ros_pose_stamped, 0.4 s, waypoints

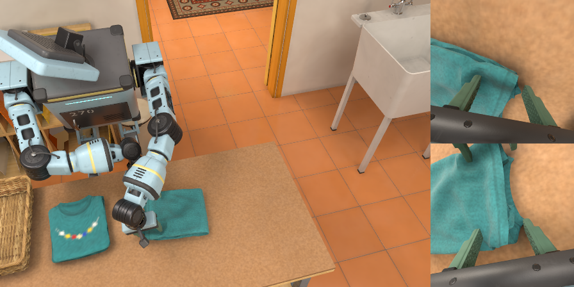R 476 150 834, 46 15 -87, -9 -97 -22, 68. L 619 129 832, -18 22 -96, -9 -97 -21, 68. Base. Camera 1325 190 2048, -64 17 -75, 25 97 0
right_pose: {position: {x: 0.4763, y: 0.1499, z: 0.8342}, orientation: {x: -0.966, y: 0.070, z: -0.232, w: 0.095}}
right_gripper: {position: 0.0678}
left_pose: {position: {x: 0.6188, y: 0.1294, z: 0.8322}, orientation: {x: -0.989, y: 0.036, z: 0.093, w: 0.109}}
left_gripper: {position: 0.0685}
base: {forward: 0.0000, left: 0.0000, turn_left: 0.000}

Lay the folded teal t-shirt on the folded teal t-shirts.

right_pose: {position: {x: 0.4773, y: 0.1547, z: 0.8298}, orientation: {x: -0.964, y: 0.072, z: -0.232, w: 0.105}}
right_gripper: {position: 0.0522}
left_pose: {position: {x: 0.6194, y: 0.1347, z: 0.8278}, orientation: {x: -0.988, y: 0.036, z: 0.091, w: 0.118}}
left_gripper: {position: 0.0517}
base: {forward: 0.0000, left: 0.0001, turn_left: 0.000}
